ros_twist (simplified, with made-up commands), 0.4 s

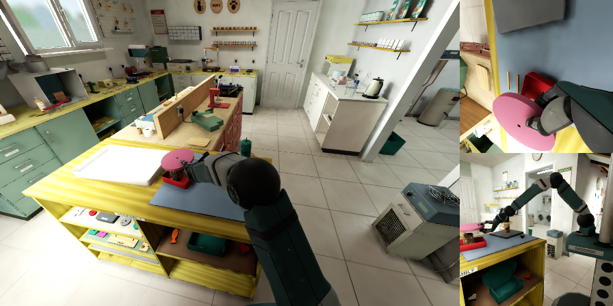R 676 404 1001, 75 66 1, 12 -13 -98, 7, tips 16 36 124, 22 59 125, 4 58 125. Base. Head 0 36. Camera 28 173 1537, 81 0 -59, -1 -100 0

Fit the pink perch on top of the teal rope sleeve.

twist: {linear: {x: 0.011, y: -0.187, z: 0.113}, angular: {x: 0.04, y: 0.01, z: -0.25}}
gripper: {position: 0.000}
thumb: {thumb_x: 0.000, thumb_y: 0.000, thumb_z: 0.000}
index: {index_x: 0.000, index_y: 0.000, index_z: 0.000}
middle: {middle_x: 0.000, middle_y: 0.000, middle_z: 0.000}
cmd_vel: {linear: {x: 0.000, y: 0.000}, angular: {z: 0.000}}
head: {pan: 0.00, tilt: 0.00}
